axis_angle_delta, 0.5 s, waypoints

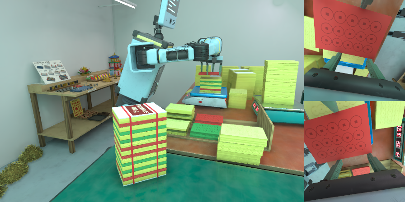R 490 40 272, 0 -3 -100, 99 -12 1, 76. L 452 172 271, -1 2 -100, -99 12 1, 75. Base. Camera 359 -1429 464, -22 94 -27, 98 22 -2

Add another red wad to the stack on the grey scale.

right position: 1.5 5.4 -3.2; rotation: 0.90 -0.40 -0.17 0.5; gripper: 7.6
left position: 1.6 5.1 -3.2; rotation: -0.87 -0.15 -0.46 0.5; gripper: 7.5
base: 0.0 0.0 0.0
